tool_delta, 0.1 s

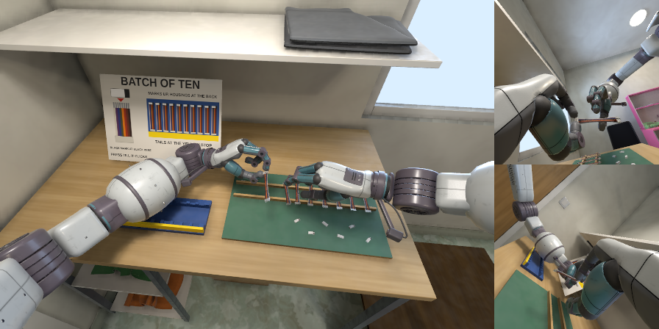R 134 487 389, -58 72 38, -74 -66 12, 24, tips 21 27 153, 22 89 155, 9 54 93. L 56 495 453, 87 34 -35, -39 91 -10, 2, tips 24 -42 133, 27 -73 136, 9 -55 83. Base. Head 0 46. Camera 631, 0 72 70, 100 0 0

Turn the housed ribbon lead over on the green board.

R500500500500500500499t500501500i500500500m500500500 L500501500500500500498t500498499i500503498m500500500 B500500500
